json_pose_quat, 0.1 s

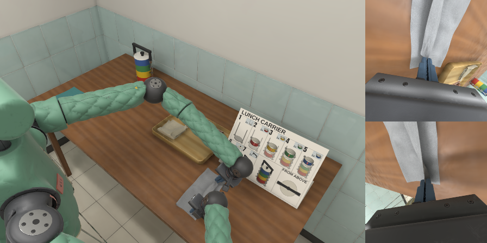R 602 -184 811, -18 46 -87, 37 -78 -50, 2. L 783 -93 814, -18 47 -87, -37 78 50, 2. Base. Camera 275 -745 1931, 33 66 -68, 89 -45 -1
{"right": {"position": [0.602, -0.184, 0.811], "rotation": [0.254, -0.944, -0.207, 0.040], "gripper": 0.002}, "left": {"position": [0.783, -0.093, 0.814], "rotation": [0.040, 0.208, -0.943, -0.256], "gripper": 0.002}, "base": [0.000, 0.000, 0.000]}

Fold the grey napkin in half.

{"right": {"gripper": 0.020}, "left": {"position": [0.784, -0.093, 0.814], "gripper": 0.020}}
